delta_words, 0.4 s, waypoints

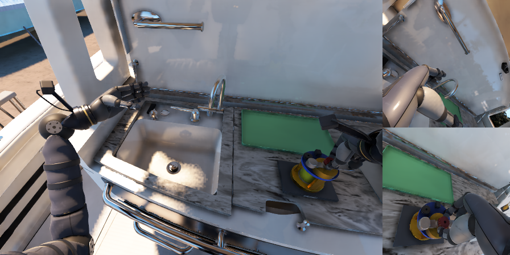R 381 397 258, 0 100 0, 58 0 82, 9, tips 16 30 124, 15 64 125, 7 45 63, -10 42 56, -22 42 51. L -145 289 410, 100 -7 2, 1 -7 -100, 96, tips 15 12 123, 21 -106 124, 4 -106 125, -13 -107 122, -28 -104 102. Base. Camera 546, 0 72 70, 100 0 0

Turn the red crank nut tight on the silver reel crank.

R near 1 cw 48 close 9t501514495i502485495m500500500r500500500l500500500 L right 0 B500500500
